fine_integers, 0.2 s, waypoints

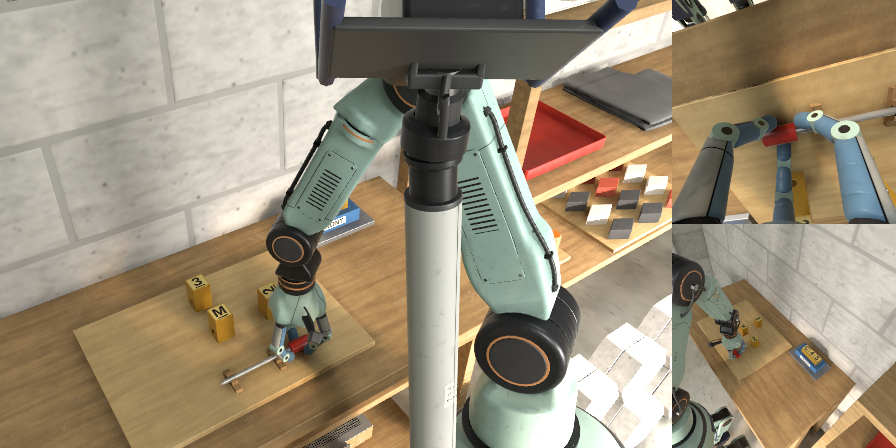R 277 171 28, 0 0 -100, 69 73 0, 27, tips 0 -18 147, 20 10 146, -21 12 147. Base. Camera -377 557 904, 64 -45 -62, -56 -83 3
27725,17090,2830,-11603,-29190,20,2749,0,-1817,14667,2025,962,14600,-2137,1229,14689,0,0,0

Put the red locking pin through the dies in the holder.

27833,17243,2731,-11646,-29183,15,2689,0,-1317,14667,2224,1327,14702,-2127,1240,14705,2,23,7
